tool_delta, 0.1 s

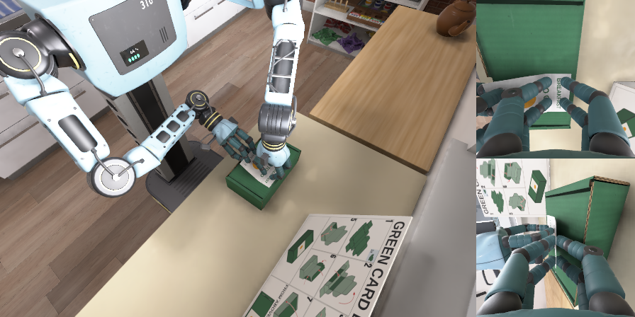R 5 602 383, 71 45 -54, -36 89 28, 0, tips 19 -5 131, 19 6 130, -19 6 131, -19 -6 131. L 70 617 340, 3 100 -2, 79 -4 -61, 12, tips 19 15 131, 19 -13 130, -19 -13 130, -19 14 130. Base. Camera 1443, -4 85 53, 100 5 0

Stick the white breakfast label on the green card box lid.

R500498499500500500500t500507497i500488494m500487494r500512494 L500498509501500500502t500501500i500499501m500498501r500500500 B500500500
